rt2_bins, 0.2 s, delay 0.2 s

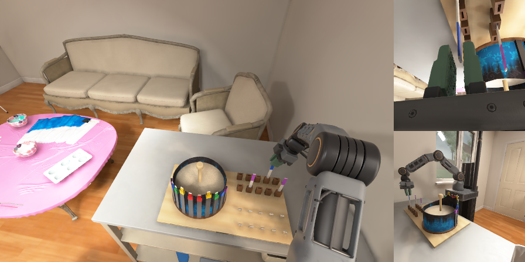R 589 -81 934, 1 33 -94, -100 1 -1, 13. Base. Camera 23 180 1574, 74 12 -66, 16 -99 0

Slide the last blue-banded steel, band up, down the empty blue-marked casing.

0 128 128 128 128 128 128 255 128 128 128
